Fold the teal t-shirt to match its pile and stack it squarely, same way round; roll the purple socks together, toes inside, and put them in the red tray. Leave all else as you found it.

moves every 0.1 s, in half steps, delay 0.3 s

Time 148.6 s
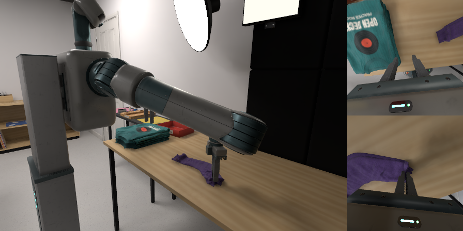C513 R548624452500600497514497401005e545540371 L461581551500600500565500424051e396517606

R493478526462500494500e521514614
R495482524470500494500e518502598
R497488515481500496500
R497494507489500498500
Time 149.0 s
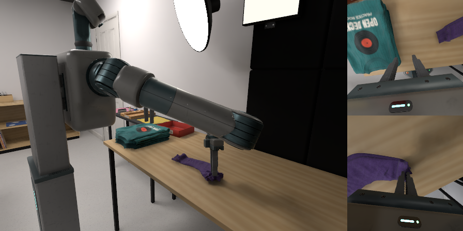C513 R548619455502598478513478403005e549542386 L461581551500600500565500424051e396517606

hold
hold
hold
hold
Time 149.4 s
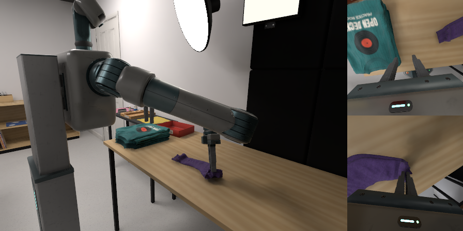C513 R547617458505594465512465407005e551543398 L461582551500600500565500424051e396517606

R498496511489500498500e507494542
R498494519477500497500e510486580
R496496529468498494500e511484612
R495502534464498495500e505484625
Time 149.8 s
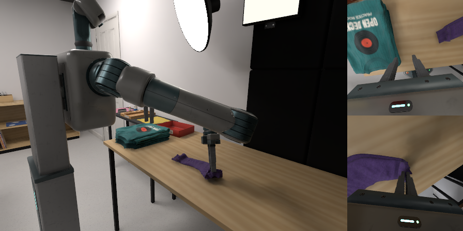C513 R547617458505593464512464408005e551543398 L461581551500600500565500424051e396517606

R495510534462500494500e500484627
R494514530462500494500e492488630
R495518526464500493500e485490626
R497518523466500495500e479494619
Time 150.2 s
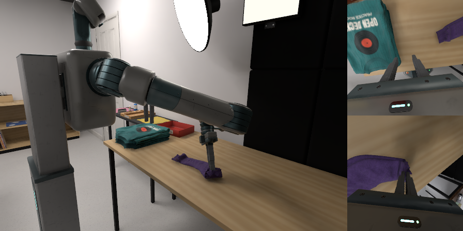C513 R547618463507586449512448415005e553541412 L461582551500600500565500424051e396517606

R497516517471500496500e477498599
R498514511477500497500e478502580
R499508506e485502548
R498504502493500497500e492500528
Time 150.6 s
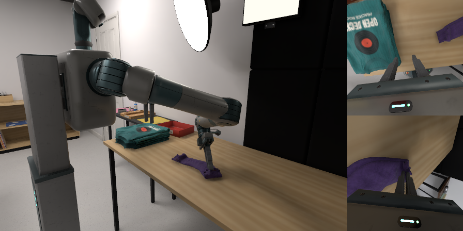C513 R546621467509573432510432428005e551539433 L461581551500600500565500424051e396517606

hold
hold
hold
hold
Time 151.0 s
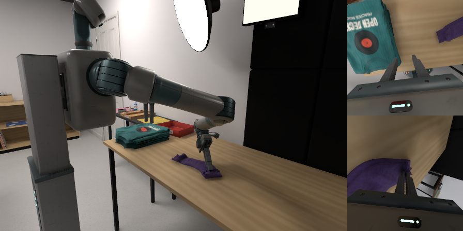C513 R546622469510567426509426434005e548539442 L460582551500600500565500424051e396517606

hold
hold
R499498496
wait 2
R500496500509500502519e506486499
R499494504517500503500e514466489
R500492508527500505500e523448473
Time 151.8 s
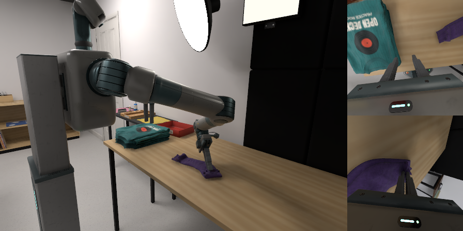C513 R546622468510567426509426434005e548539443 L460581551500600500565500424051e396517606

R497494513536500505500e526442460
R495496515540500506500e526452446
R496496519542500506500
R496496519542500506500
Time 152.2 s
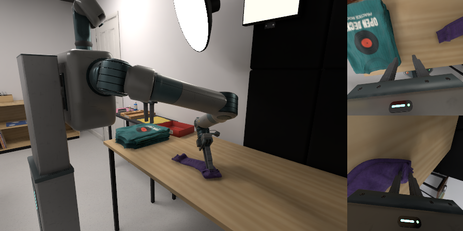C513 R546622469509574433510433427024e550534440 L460581551500600500565500424051e396517606

R497496523542500506500
R495496524544500507500e511500416
R495494524544500507500e509502412
R496486521544502507500e506500411
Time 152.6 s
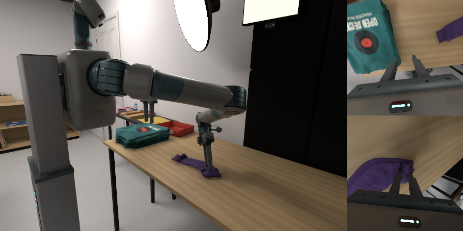C513 R546622472507587452512452413024e555527430 L460581551500600500565500424051e396517606

R497474517542502506500
R498462509540500506500
R497452496538500504500
R501450475536500505500
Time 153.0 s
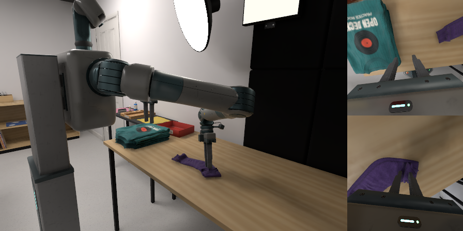C513 R545621476503597475513475404024e556526416 L461581551500600500565500424051e396517606

R502454453533500503500
R506466438529500504500
R506478431527500505500
R506490440521500504500
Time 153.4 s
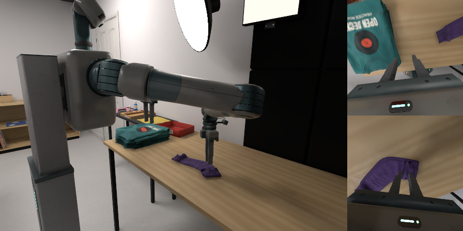C513 R545613475501600496513496401024e556523400 L461581551500600500565500424051e396517606

R506498450517500503500
R504500469
R501500484
hold
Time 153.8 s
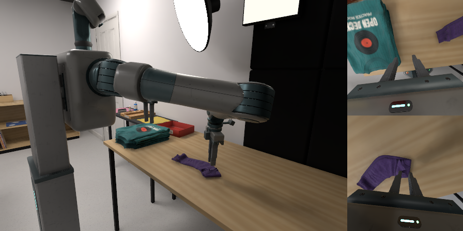C513 R547610465498599511513511401024e552521378 L461581551500600500565500424051e396517606

hold
hold
R496510503508500500518
R497524507515500501500
R496534509521500502500
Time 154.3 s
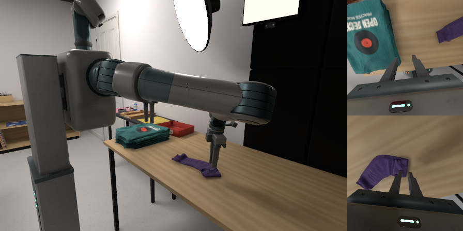C513 R547611462498599514513514402024e550520371 L461581551500600500565500424051e396517606

R498536511523500501500
R498538509
R497538505511500502500
R496538503
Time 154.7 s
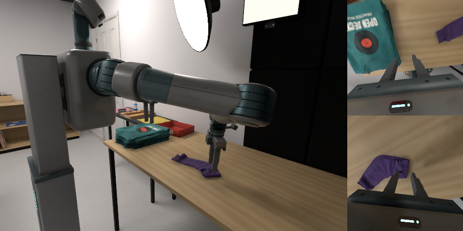C513 R547614463497598520513520403042e549521369 L461581551500600500565500424051e396517606

R498538502
R498526500
hold
R498504498
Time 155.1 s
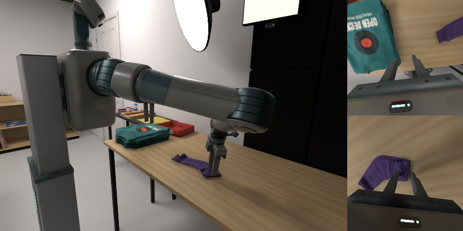C513 R547620464496596527513527405042e547524367 L461581551500600500565500424051e396517606

hold
hold
hold
hold
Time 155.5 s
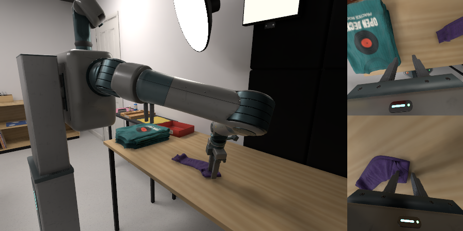C513 R547624464496596527513528405042e547526367 L461581551500600500565500424051e396517606

R498498500
R498500500
R498502500
R498502500
R498502500
R498502502
hold
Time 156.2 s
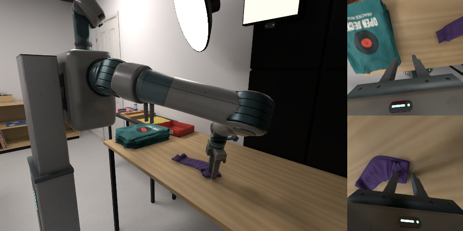C513 R547624464496596527513528405042e547526367 L461581551500600500565500424051e396517606

R496500501
hold
hold
hold
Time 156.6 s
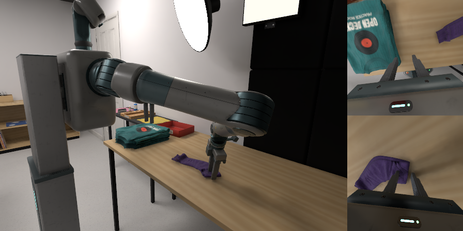C513 R547625464496596527513528405042e547526368 L461581551500600500565500424051e396517606

R498498500500500500494
R498496502
R497496507500500500494
R498496509
R496496511500500498494
R497494513
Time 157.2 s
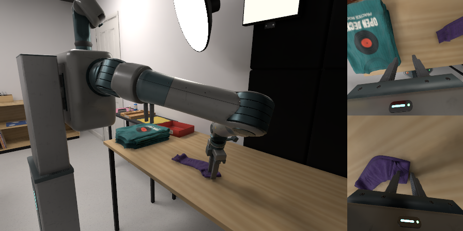C513 R547625464496596527513528405036e547526368 L461581551500600500565500424051e396517606

R497494513500500500494
R496494511
R496494511500500500494
hold
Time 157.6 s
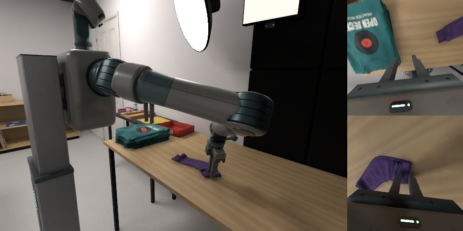C513 R547625466496596527513527405024e548527369 L461581551500600500565500424051e396517606

R497496505500500500496
hold
R498498502502500500497
hold
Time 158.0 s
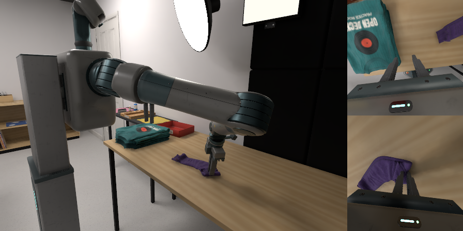C513 R546624468496596527513527405012e548527371 L461581551500600500565500424051e396517606

hold
hold
R498492498494502499500
R498484500485502497504
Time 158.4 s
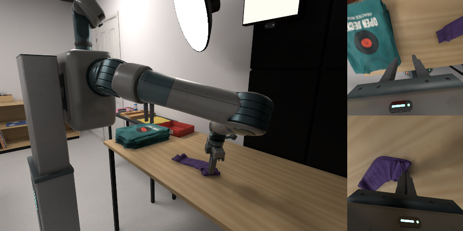C513 R546624468496596528513528405003e548527371 L461581551500600500565500424051e396517606

R498472502477500497500
R497466507469500496500
R496464509462500496500
R495462515460500494500
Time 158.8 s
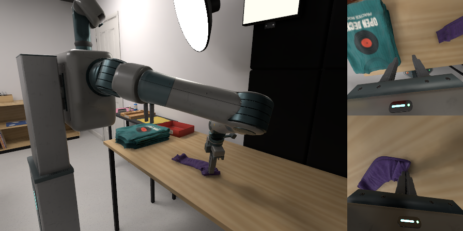C513 R546623468497597524513524404003e549527372 L461581551500600500565500424051e396517606

R496464519458500492500
R495466524458500494500
R495474527458500494500
R493480528462500496500
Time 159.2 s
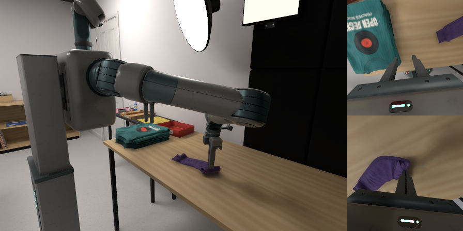C513 R546617470499600504513504401003e553525384 L461581551500600500565500424051e396517606

R494488522473500495500
R496492511
hold
hold
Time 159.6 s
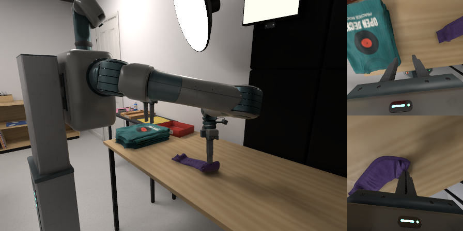C513 R546614474502598482513482403003e557524403 L461581551500600500565500424051e396517606

hold
hold
hold
hold
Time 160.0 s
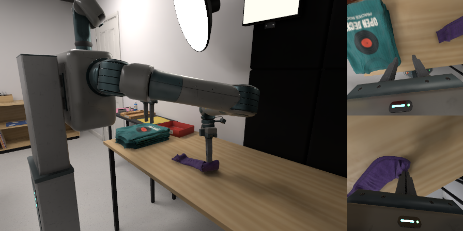C513 R545613475503597477512477403003e557524409 L460581551500600500565500424051e396517606

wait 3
R496496509489496498500
R492492520477490497500
R488492531468486494500
R487496535464484493500
R483500536463482491500
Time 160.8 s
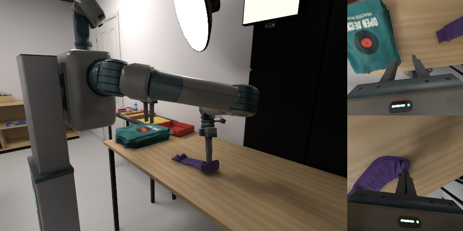C513 R545613476504597475513475404003e557524410 L461581551500600500565500424051e396517606

R483506534463482491500e472508630
R482510532465482491500e466502632
R482516530465482489500e458496635
R483520528465480489500e452494632
